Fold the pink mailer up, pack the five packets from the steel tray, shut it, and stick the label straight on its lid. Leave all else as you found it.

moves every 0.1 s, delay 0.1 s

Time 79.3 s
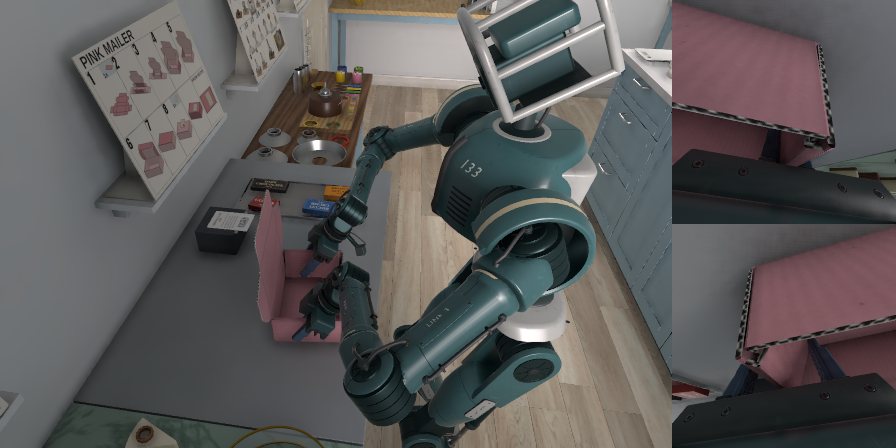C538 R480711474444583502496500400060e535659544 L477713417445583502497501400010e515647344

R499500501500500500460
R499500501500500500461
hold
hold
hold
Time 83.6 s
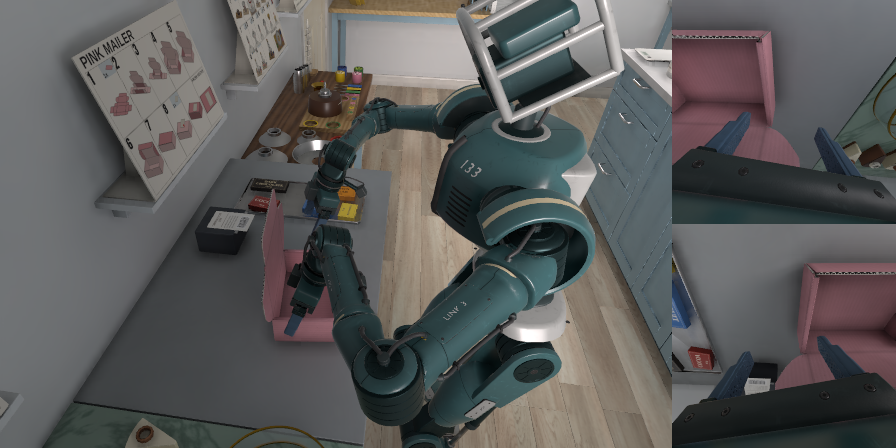C538 R485684486467594499522506403094e534641554 L478685408467594506473496404094e517629334

R500485527505483495500 L493485481496516494500
R500485527505483494500 L493485481496516495500
R500485527505483494500 L492486480496517495500
R501485526505484494500 L492486480496517495500
R501484526505484495500 L493485481496517495500
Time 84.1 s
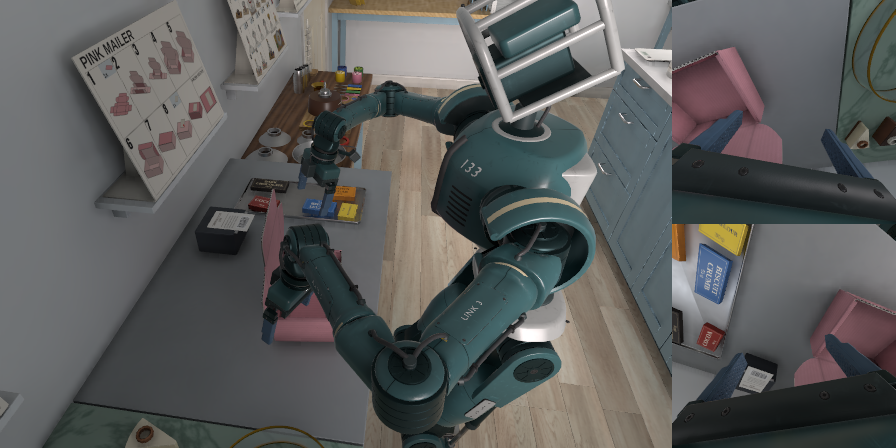C538 R485675501478597498552511416110e541632562 L474677398479597507443494418110e521622328

R500485527505483495500 L493485481496516494500
R500485527505483494500 L493485481496516494500
R500484527505484494500 L493485481496517495500
R501484526505484495500 L492486481496517495500
R501485526505483495500 L492486480496517495500
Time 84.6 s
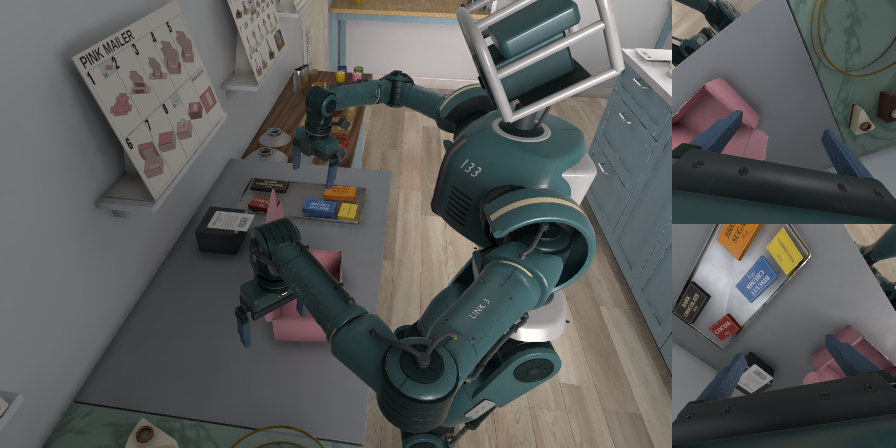C538 R486666515488599502577510437110e546627565 L470668387491599505420496441110e522618326

R500485527504483494500 L493485481496517495500
R500484527505484495500 L493486482497515495500
R501484527505483495500 L496491489498509497500
R500484526505483495500
R500485526505484494500
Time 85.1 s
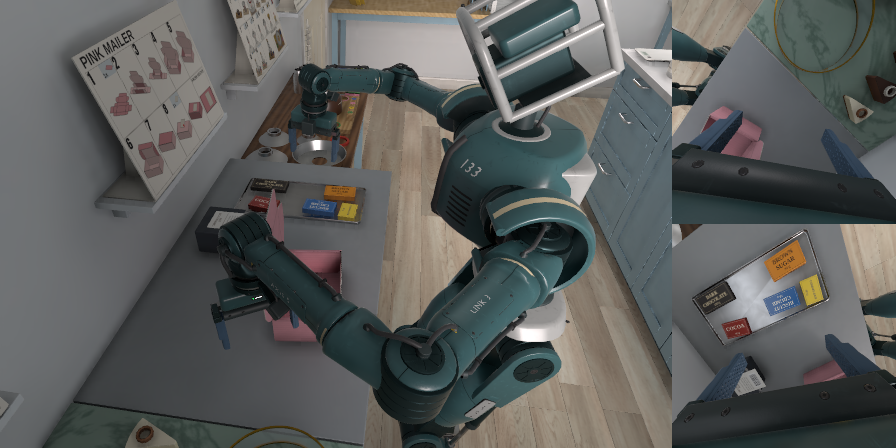C538 R486658530497600508594506466110e548623567 L467661378500600501406501465110e521615327

R500486525505485495500e502489502
R500491515503490497500
R501497505
hold
hold
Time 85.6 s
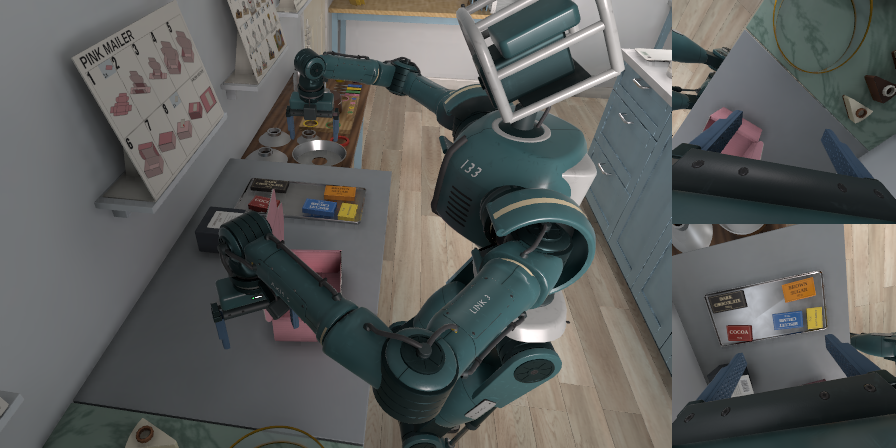C538 R487652540502599514599500487110e549619567 L467661378500600500406500465110e521615327

hold
B499496504
B498489510
B497481516
B496474521
B496470524
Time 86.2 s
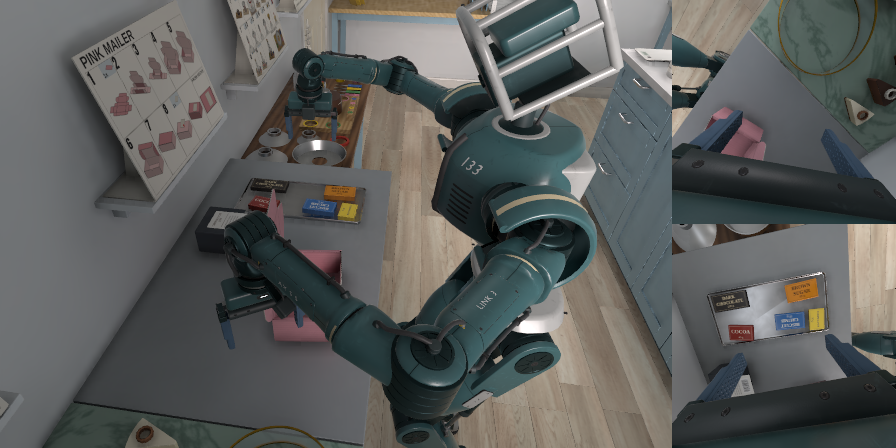C538 R485652541501599514599500490110e546619570 L470661378500600501407500462110e525615330

B496469526
B496471525
B496475522
B497480517
B498486512
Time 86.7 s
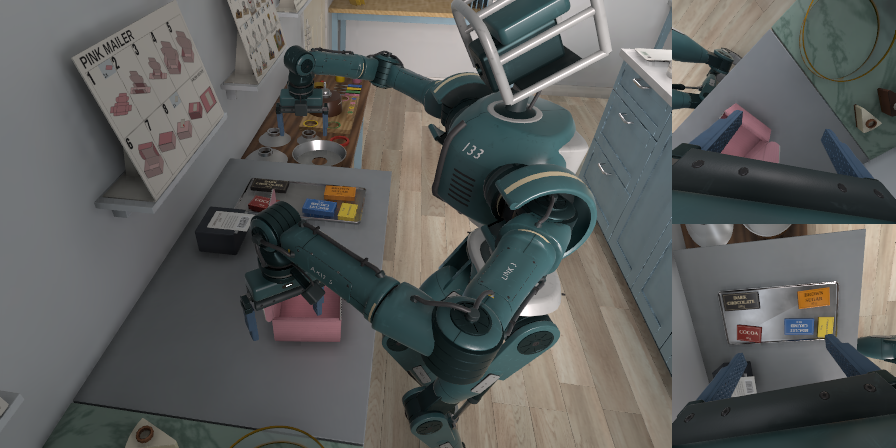C538 R479652547500599514600500499110e537619582 L478661384500600500411500454110e539615340

hold
hold
hold
hold
hold
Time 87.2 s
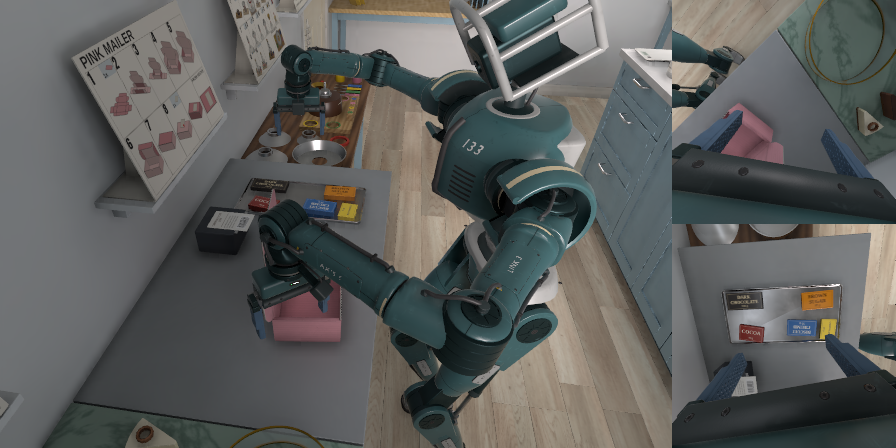C538 R477652548500599514600500501110e534619584 L480661384500600500412500452110e541615343

R496509504499511501460
R491518507498523503460
R489521509497527503460
R489521509497526503468
R490521509497526504500
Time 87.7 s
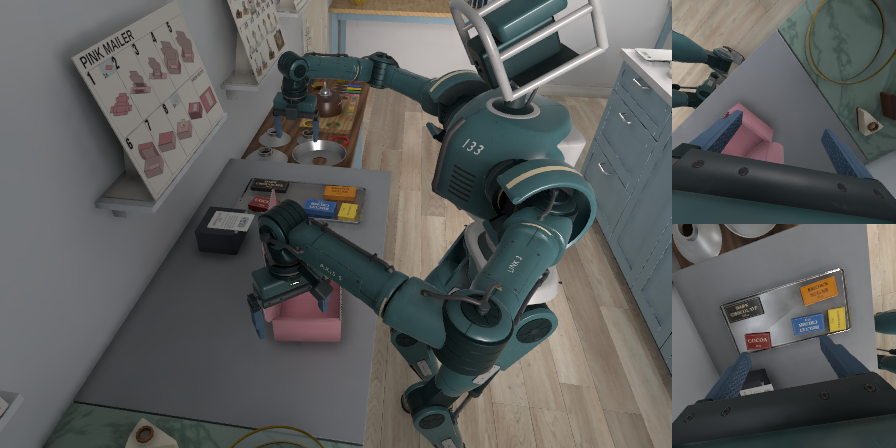C538 R474658551500599511596503474091e535622584 L480661385500600500412500452110e541615343

R490520509497527504500
R490520508497526503500
R489520508498526503500
R489520508498526504500
R490520508497526504500
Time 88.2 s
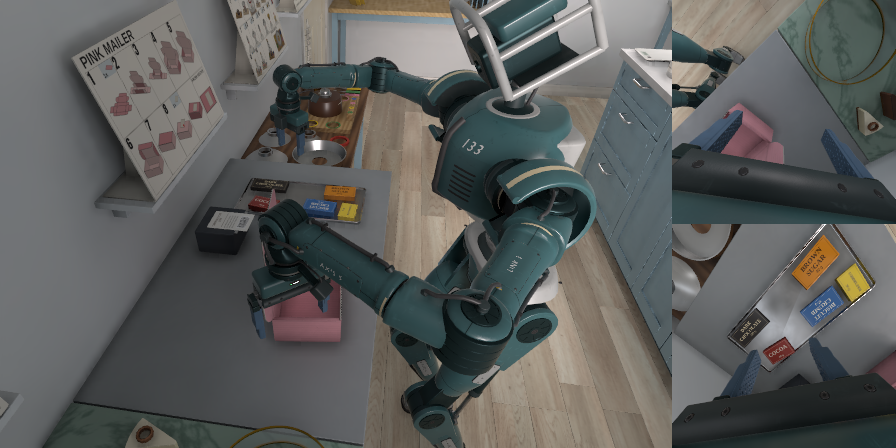C538 R468670556499600506571505430068e536625585 L480661385500600500412500452110e541615343

R490521509497526503500
R490521509497526503500e501504500
R490520508498526504500e500501500
R490520509498526504500e499504499
R489520509497526504500
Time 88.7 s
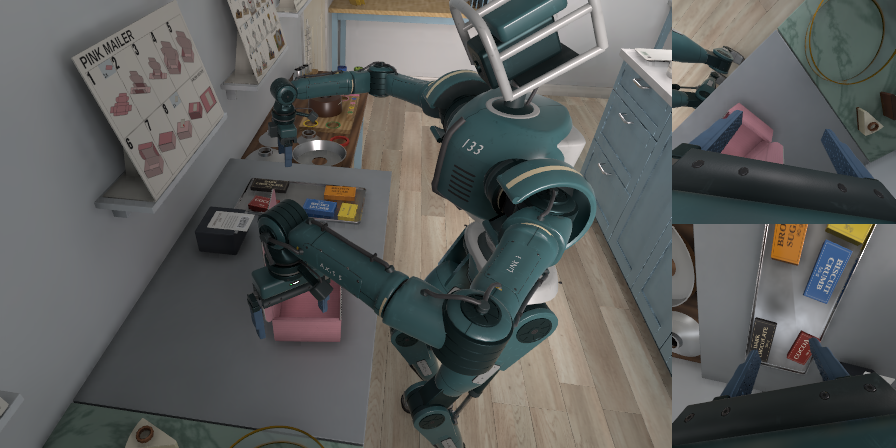C538 R462681560494600503527504404068e536628584 L480661385500600500412500452110e541615343

R488520510497525503500
R485522513498521503500
R480526516499515502500
R475529520499507501500
R473529522
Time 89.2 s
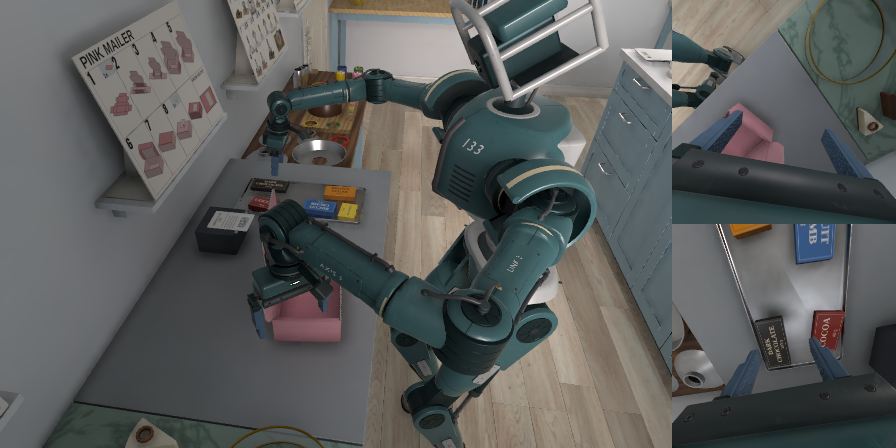C538 R454694567490599502485500401068e533633581 L480661385500600500412500452110e541615343

R483518515
R494505505
R499499500501500501500
R500499500
hold
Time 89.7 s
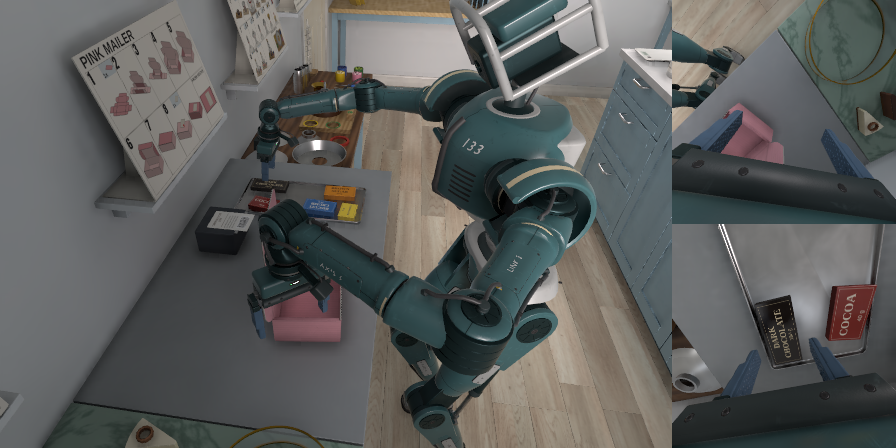C538 R447702573489599501483500401068e527636576 L480661385500600500412500452110e541615343

R500503500
R500516500
R500529500
R500530501
R500523500
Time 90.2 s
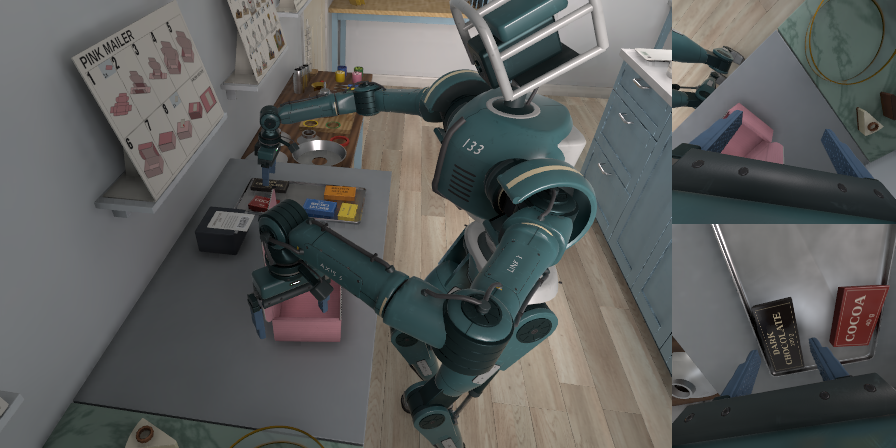C538 R447708574490599502483500401068e526639574 L480661385500600500412500452110e541615343

R500512500
hold
hold
R500504500499500500460
R500504500499500500460
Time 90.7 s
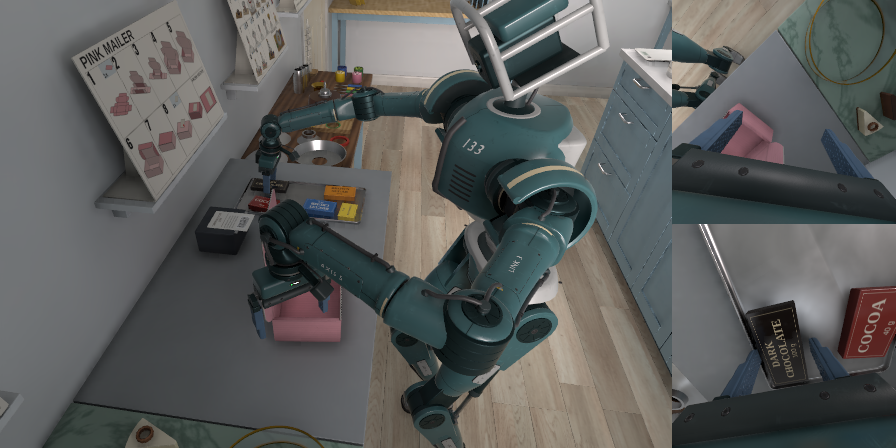C538 R447714574489599502483501401068e526641572 L480661385500600500412500452110e541615343

R500504498499499500460
R500504497499499500460
R500502497499500500490
R500490498499500500490
R500475499499499500490
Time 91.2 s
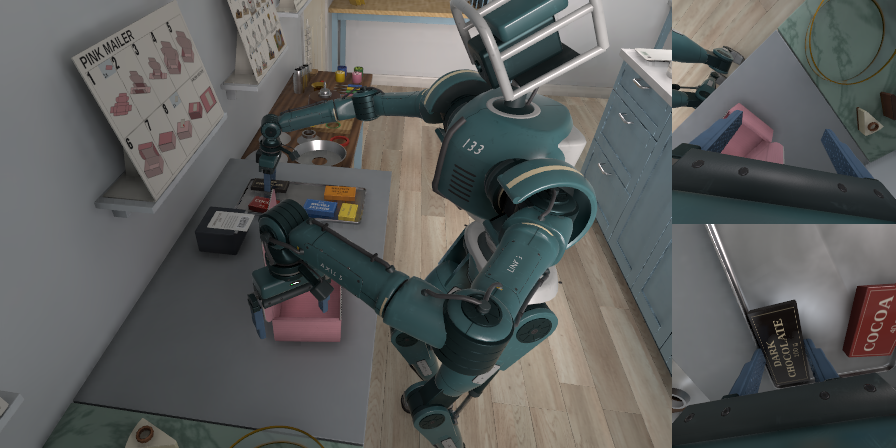C538 R447714575489599503483501401054e526641573 L480661385500600500412500452110e541615343

R500459501499500500500e505480511
R501450500
R504449496
R509453489
R518467476500499500500
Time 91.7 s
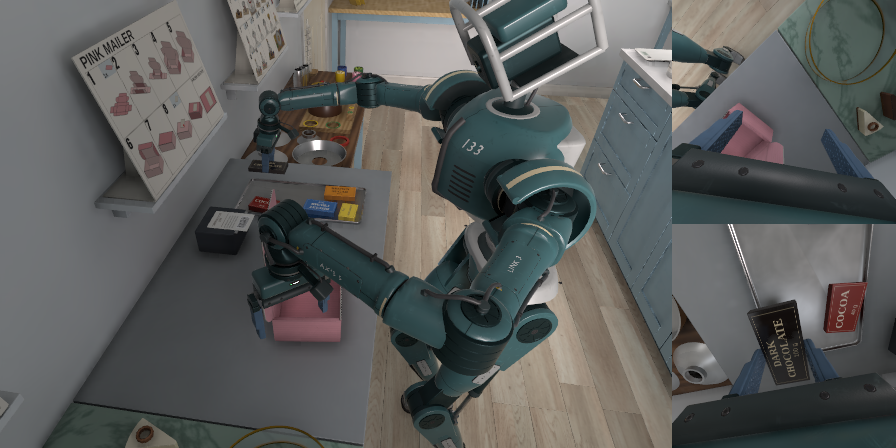C538 R448692574489599502483500401054e528632578 L480661385500600500412500452110e541615343

R527484465
R532496459500498499500
R533500458
R533502457499499499500
R533503457499499500500e506497504
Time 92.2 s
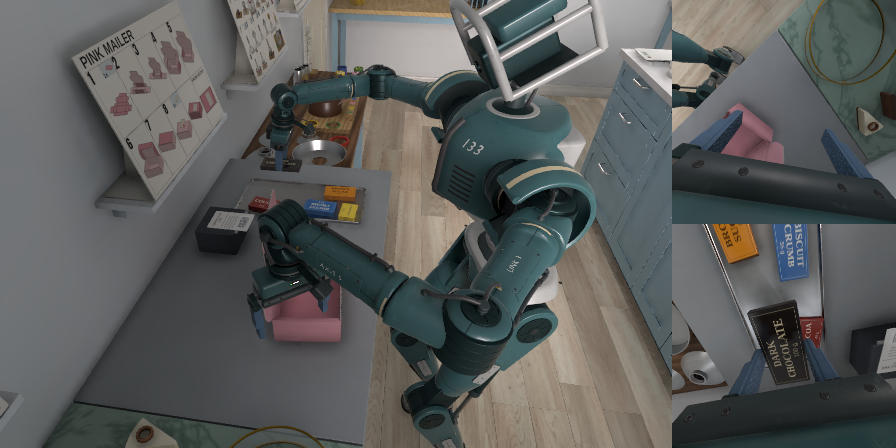C538 R462683555489599502486501401054e536630584 L480661385500600500412500452110e541615343

R533503457499498500500
R533502457
R533503457499498499500
R532503457
R532502457500499499500
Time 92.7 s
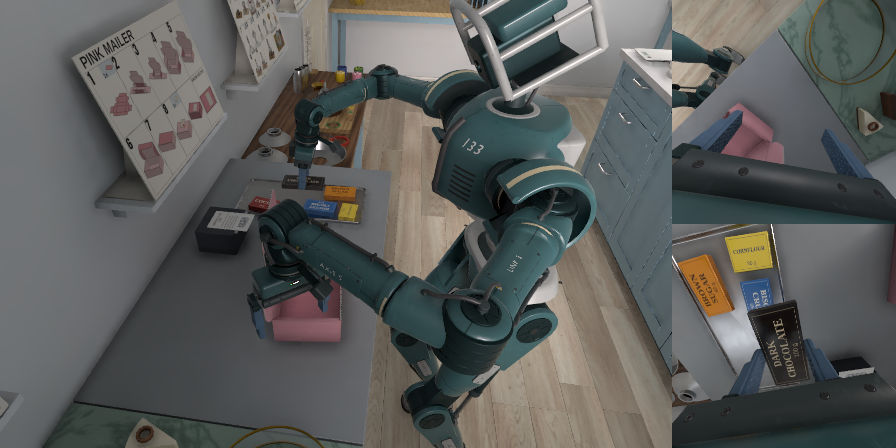C538 R480684531489599501489500401054e538630585 L480661385500600500412500452110e541615343

R529502455500498500500
R522502452500497500500
R515502450
R507502448499497499500e466510464
R501502447499496500500
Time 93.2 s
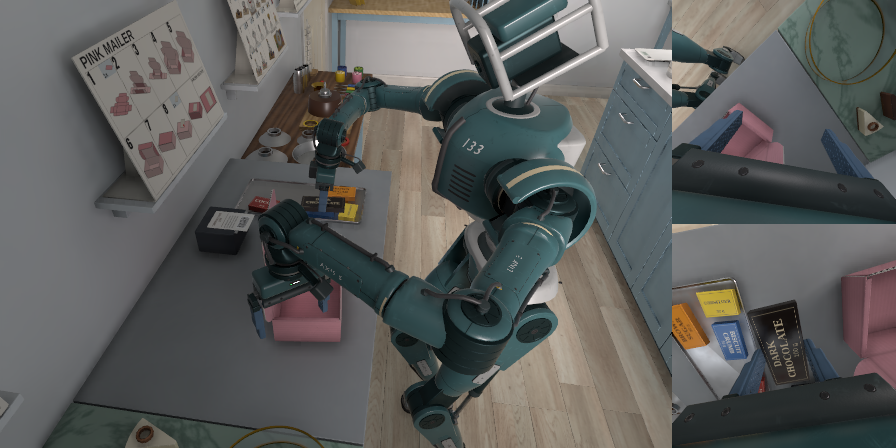C538 R493685506489599501492501400054e526636575 L480661385500600500412500452110e541615343

R497503447500497500500
R496505447500498500500
R493506448
R491507449
R490509449e485504451
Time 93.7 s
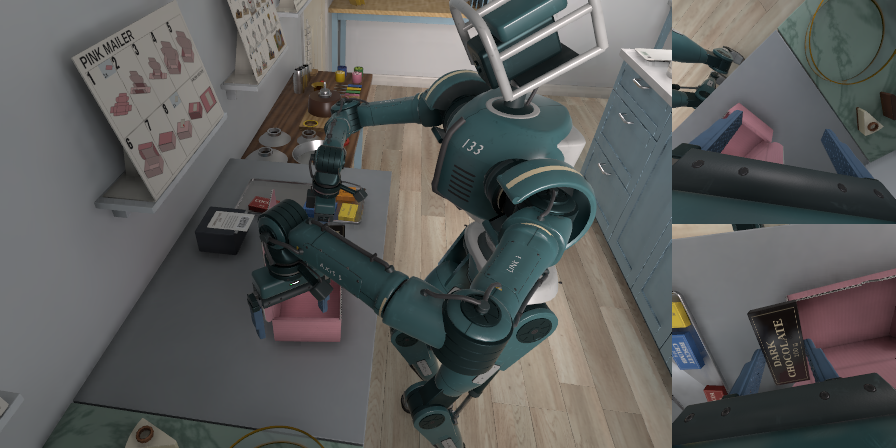C538 R491688476490599501496501400054e509642550 L480661385500600500412500452110e541615343

R490509452e489502455
R494505471
R498501491
hold
hold
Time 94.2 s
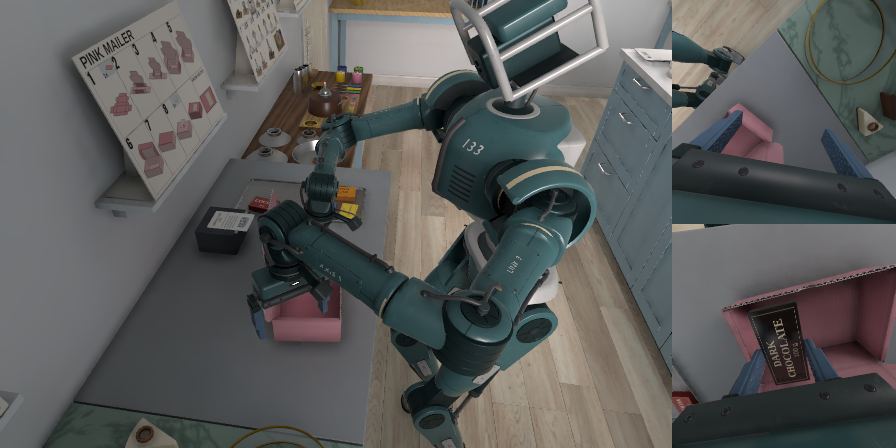C538 R487691457490599501497500400054e504643531 L480661385500600500412500452110e541615343

R484508500
R471518500
R479529500
R493537500
R500539500
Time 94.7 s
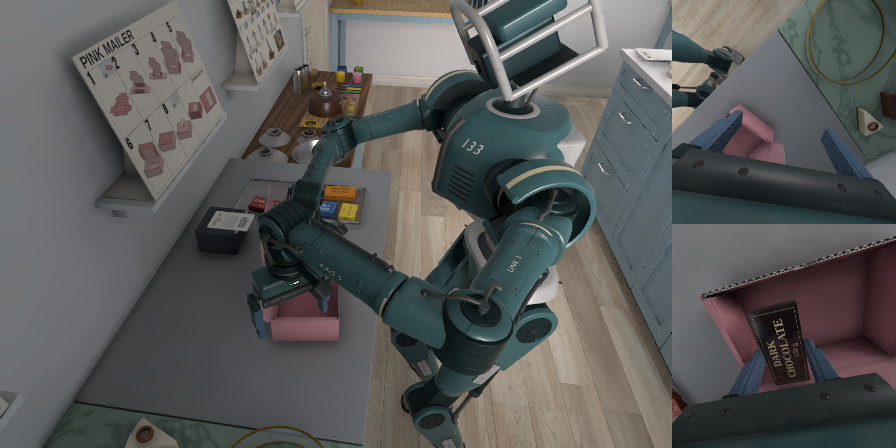C538 R479699457490600501497500400054e505646530 L480661385500600500412500452110e541615343

R501535500
R501526500
R500515500e501503500
R500507501
hold
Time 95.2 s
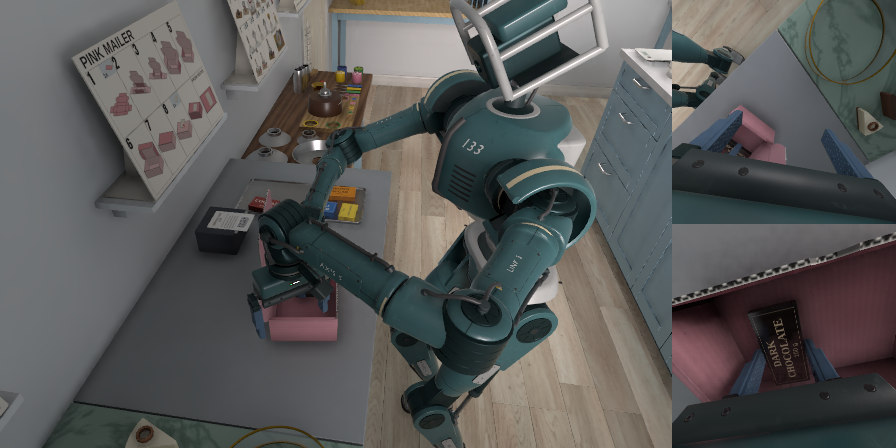C538 R479714457490599501497501400054e507652528 L480661385500600500412500452110e541615343

hold
R500507501499500500517
hold
hold
hold
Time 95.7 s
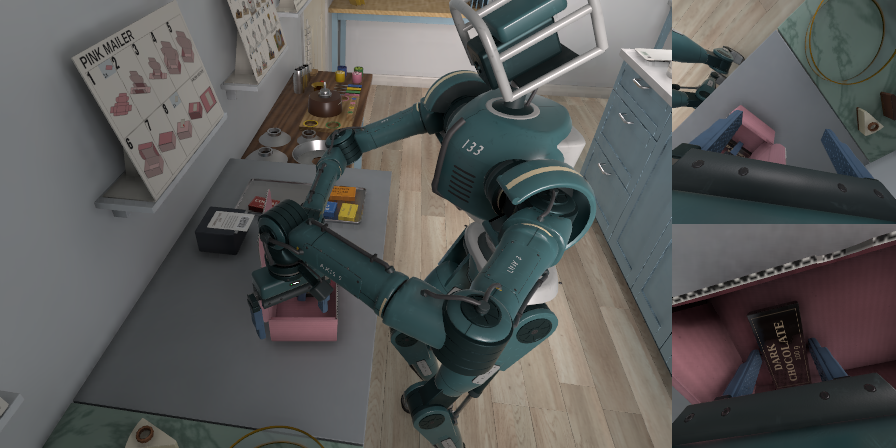C538 R479716458490599500497500400070e508652528 L480661385500600500412500452110e541615343

hold
hold
R500489499
R500467499
R500452502
R502450507
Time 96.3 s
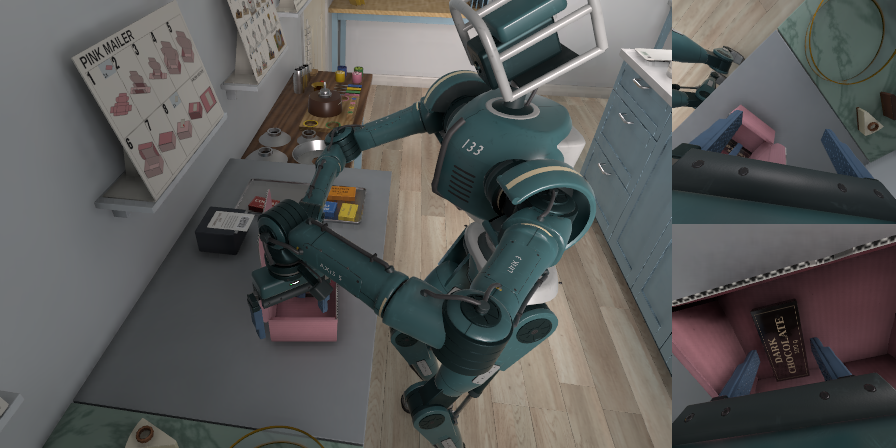C538 R479709457490599500497500400071e507650529 L480661385500600500412500452110e541615343

R506458517
R511469530e501484530
R515480541
R517488546
R516493548
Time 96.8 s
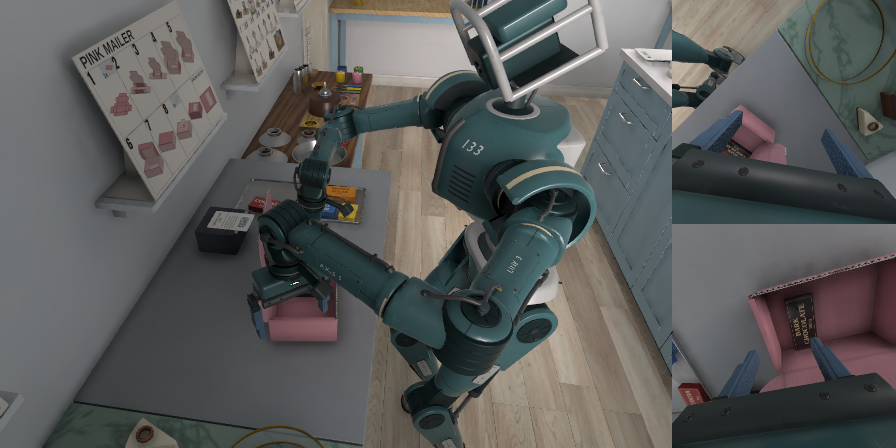C538 R484688470489599500497499400071e507641543 L480661385500600500412500452110e541615343

R512496550501502499500
R508498551501503499500
R505498551500504500500
R502500551500505500500
R501502551501505499500e533487538
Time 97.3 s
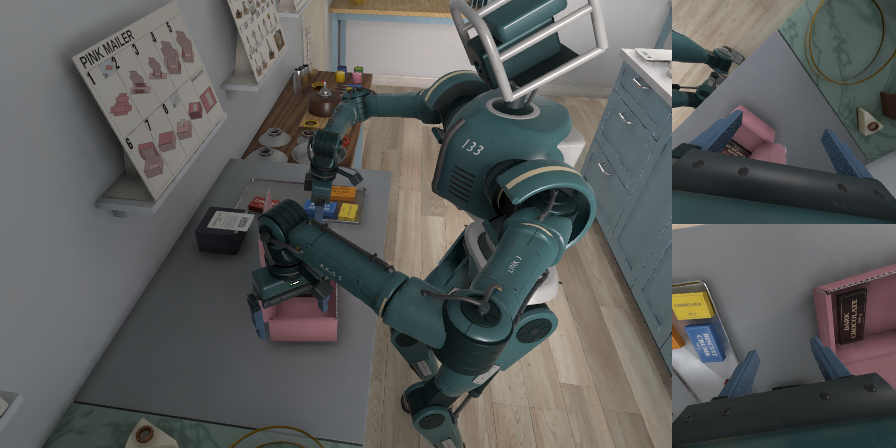C538 R490686497489599500493500400071e520638568 L480661385500600500412500452110e541615343

R500505550501506499500
R499510549500507500500
R498516548500507500500
R497520547500506500500
R497525544500504500500
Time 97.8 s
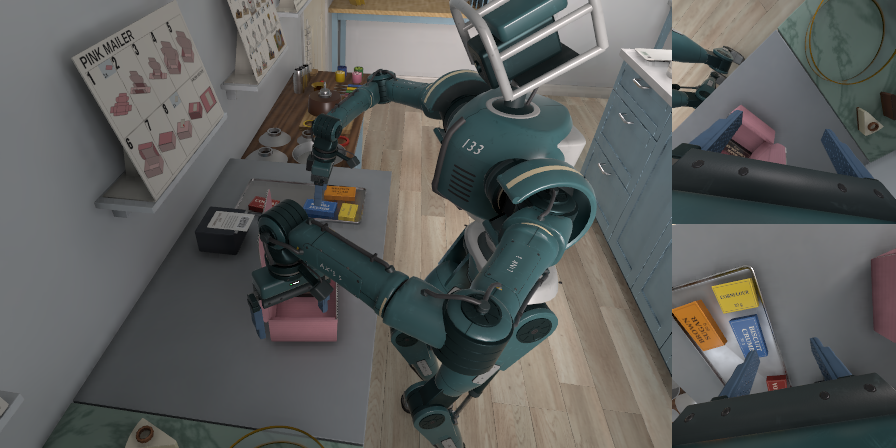C538 R490690525490599502481500402071e539632585 L480661385500600500412500452110e541615343

R498529542
R499523531
R499511514
hold
hold
